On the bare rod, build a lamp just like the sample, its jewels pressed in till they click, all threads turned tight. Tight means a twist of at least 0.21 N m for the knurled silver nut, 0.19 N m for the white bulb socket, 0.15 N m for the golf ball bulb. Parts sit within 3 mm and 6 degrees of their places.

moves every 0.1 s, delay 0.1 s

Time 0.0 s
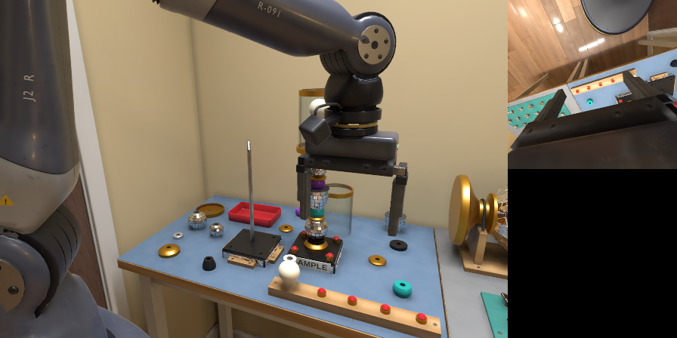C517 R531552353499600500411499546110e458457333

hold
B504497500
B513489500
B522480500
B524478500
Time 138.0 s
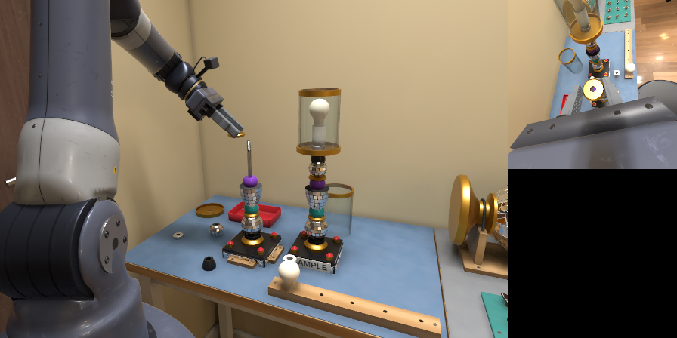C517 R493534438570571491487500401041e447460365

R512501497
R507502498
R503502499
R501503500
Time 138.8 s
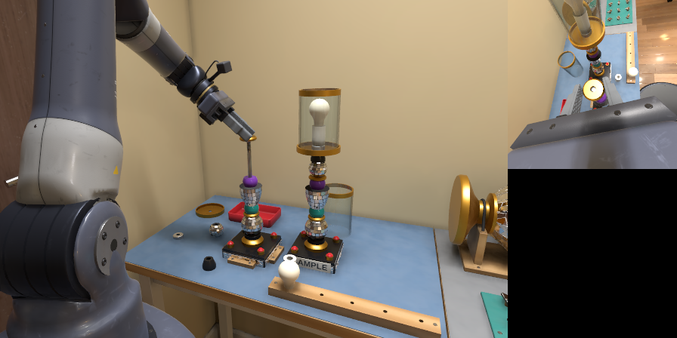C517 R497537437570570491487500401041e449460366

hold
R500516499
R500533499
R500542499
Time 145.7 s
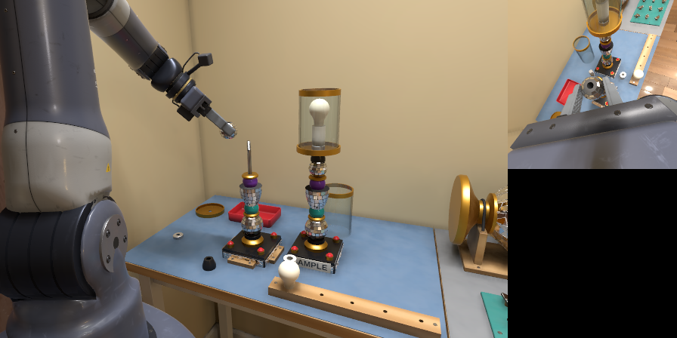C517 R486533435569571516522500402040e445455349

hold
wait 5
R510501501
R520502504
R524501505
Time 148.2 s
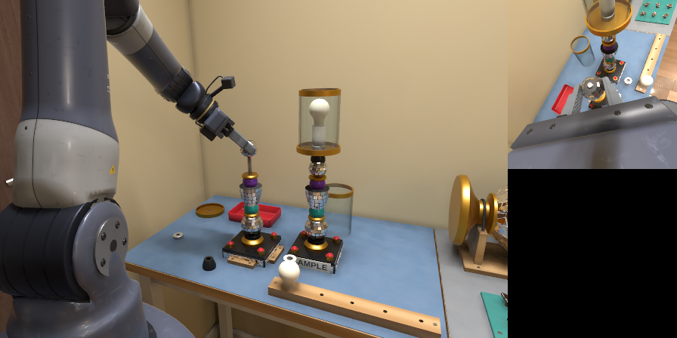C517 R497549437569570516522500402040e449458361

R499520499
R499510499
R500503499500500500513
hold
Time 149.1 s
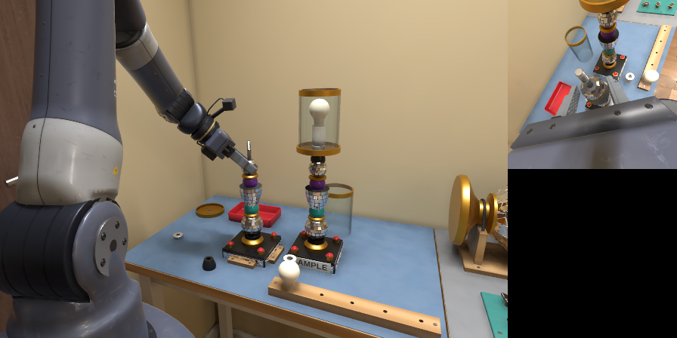C517 R497556437569570516522500402053e449459364

R494495497
R488492495
R485494494500499499500
R485502493
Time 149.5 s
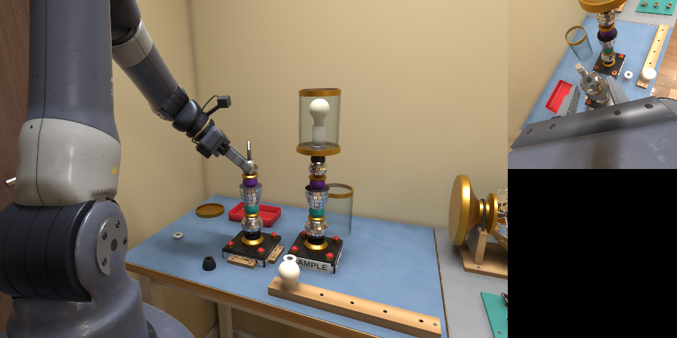C517 R493554436570570516523500403053e447458362

R481517489501499499500
R477531485501498498500
R472543481500497499500
R471549480500497501500
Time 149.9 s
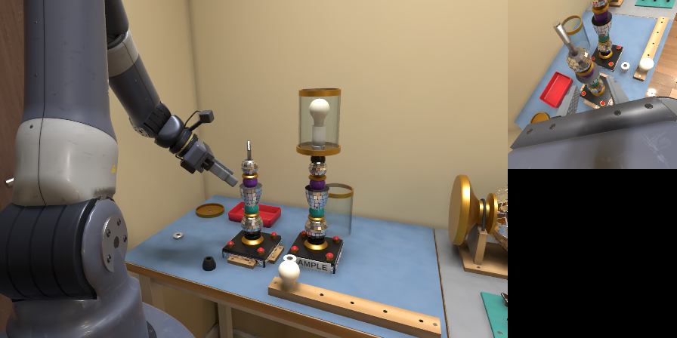C517 R484564431571568518525500403053e445459364

R470552479500497502500
R470551479499495502500
R473547481499493502500
R478542484500493502500
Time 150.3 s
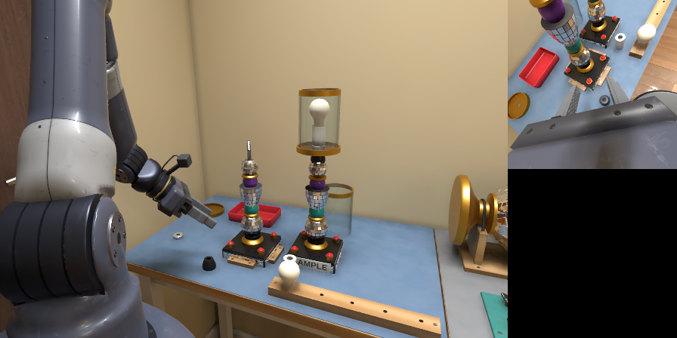C517 R471586422568569522531500405053e438465376

R485533489500494502500
R493523494499496501500
R499515498
R501510500
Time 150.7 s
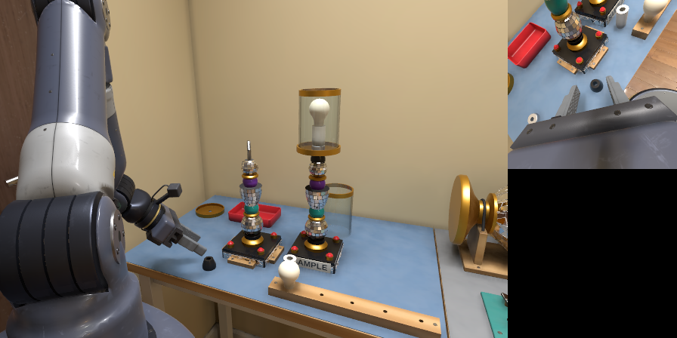C517 R465599419566570527539499408053e431474387

R501505500
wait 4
R501499499
R501498499
hold
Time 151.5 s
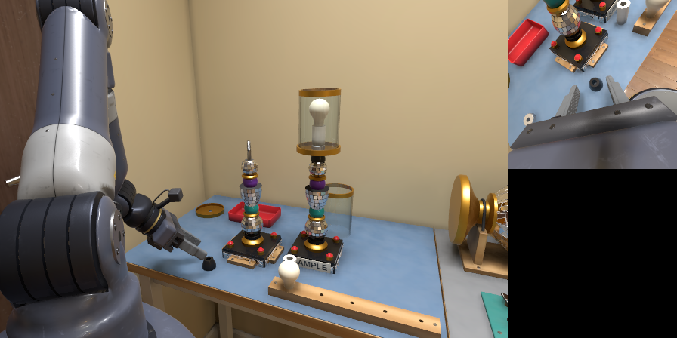C517 R466601419566571527538500408053e431476390

hold
hold
R506509501
R511517503
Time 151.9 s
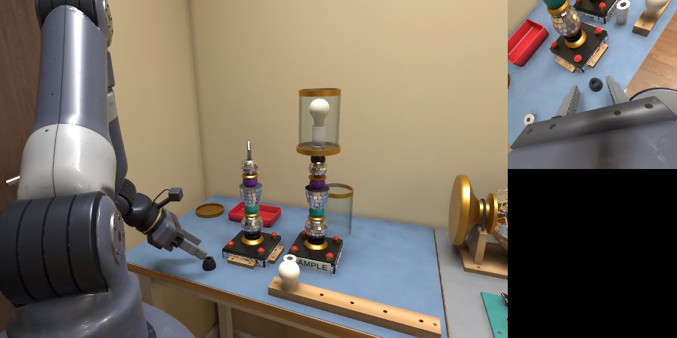C517 R467602419566570527538500408053e431477391

R512521504
R510520503
R507516501
R503510500
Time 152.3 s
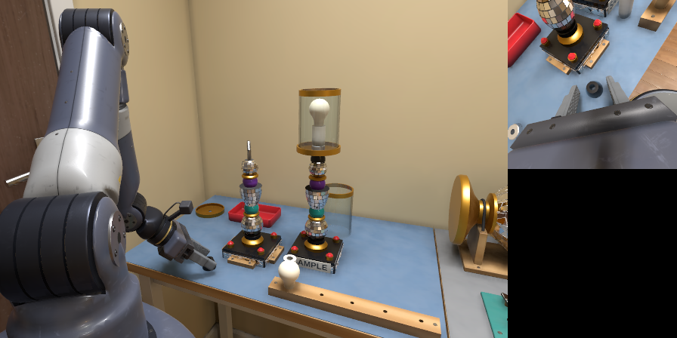C517 R471610420566570527538499408053e433483398

hold
hold
R500499499500500501473
hold
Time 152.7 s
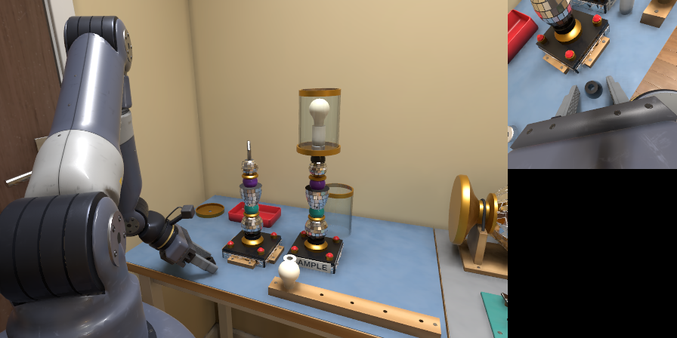C517 R471612421565571527539500408053e433486400

R501500499
hold
hold
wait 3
R502485500
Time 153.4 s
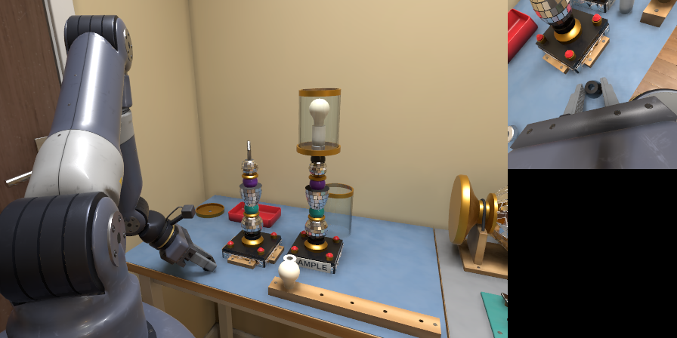C517 R471612421565571527538500408033e434485400

R503469501
R507456503501500500500
R511447505501501499500
R513442507500500499500
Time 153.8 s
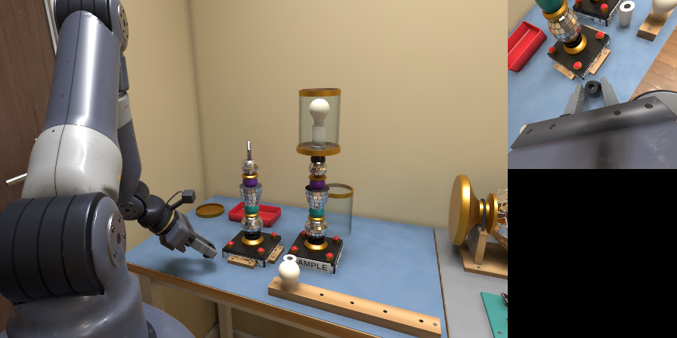C517 R472600421565571527539500408033e437475390

R514440508
R516438509500498500500
R516438509500497499500
R516436510500495499500
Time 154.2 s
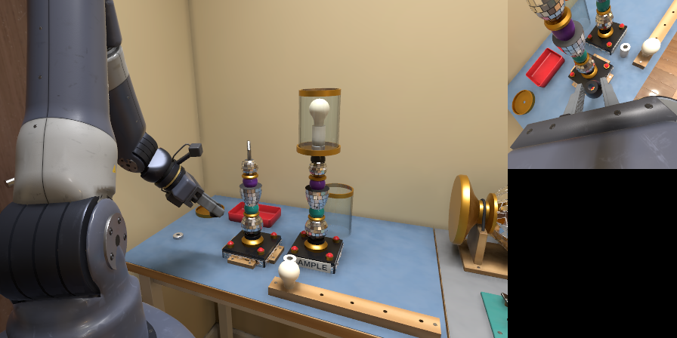C517 R479571425564571528540500408033e444458359

R515437510500494499500
R515439510500492499500
R514446509500492499500
R513459508500493499500
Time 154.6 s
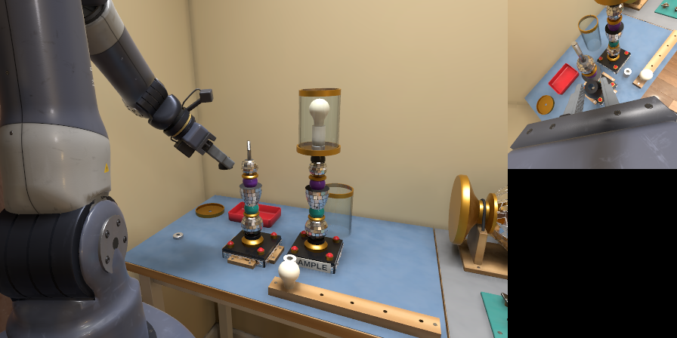C517 R484547429562571534548500412033e446454343

R511473507500495500500
R508486505
R505494503500499499500
hold
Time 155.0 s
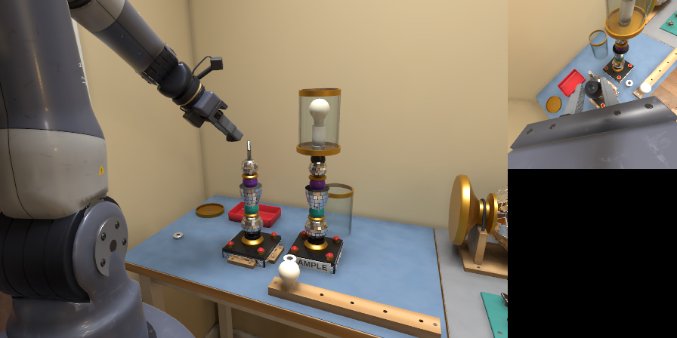C517 R489535432559571538554500416033e446453336

R501500500
hold
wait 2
R507501504
R514501508
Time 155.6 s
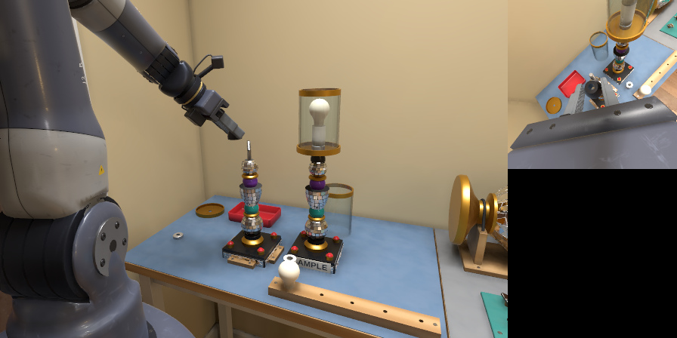C517 R490534433560570538554500416033e446453337

R517501510
R515500509
R510502506
R506503504
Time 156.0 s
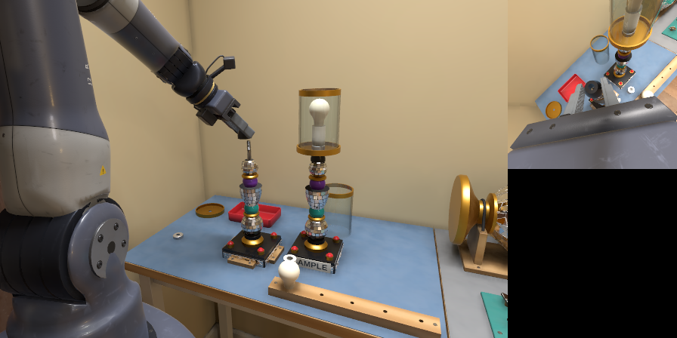C517 R496535437560571538554500416033e447454342

hold
R501502500
R500504499
R500506499
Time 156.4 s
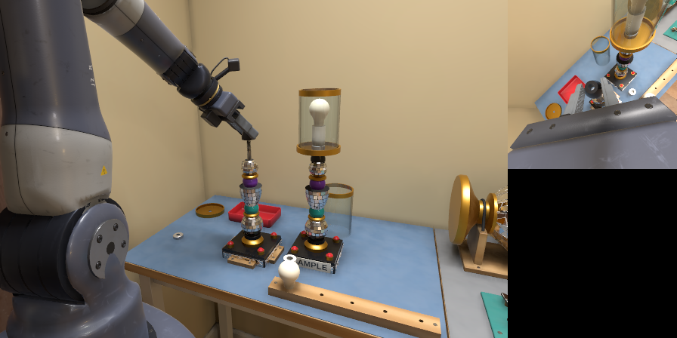C517 R497536438560570538554500416033e448454343

hold
hold
hold
R500513499
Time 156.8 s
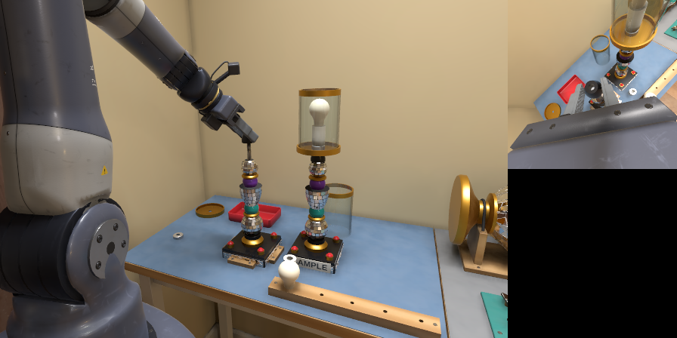C517 R497538438560570538554500416033e448454343

R500525499
R500526499
R500520499500500501504
R500512499
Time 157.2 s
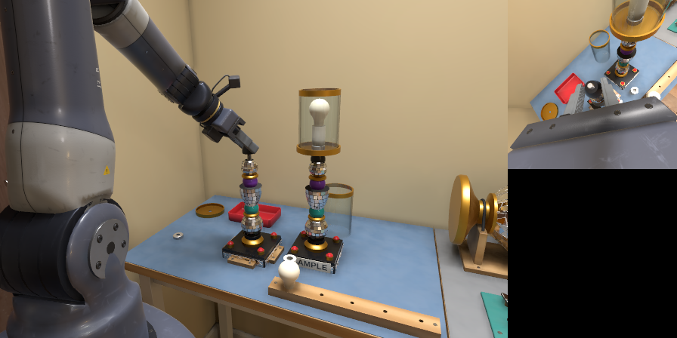C517 R497547438560570539554500416033e449455349

R500503499500500500512
hold
hold
hold
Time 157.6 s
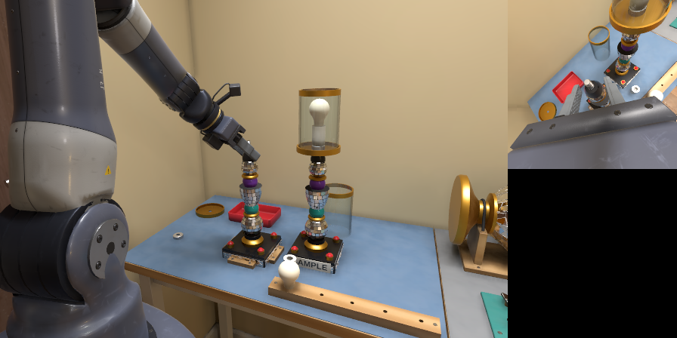C517 R497548438560570539554500416045e449455350

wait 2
R495495496
R489491494500502501500
R484493494499503501500
R482500497499505502540
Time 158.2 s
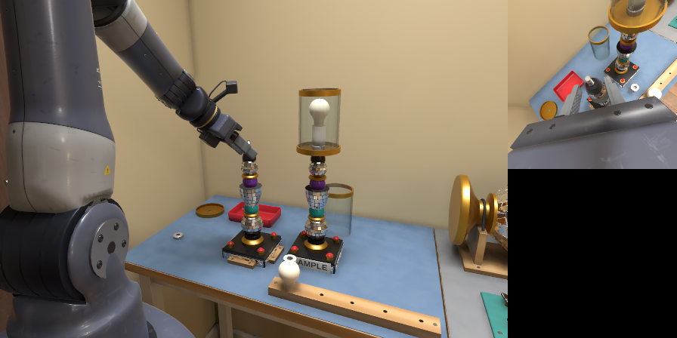C517 R495546437560571538553500415045e448455347

R478508503499507502540
R475516510498507503540
R472525521498504503540
R472531532499501502540
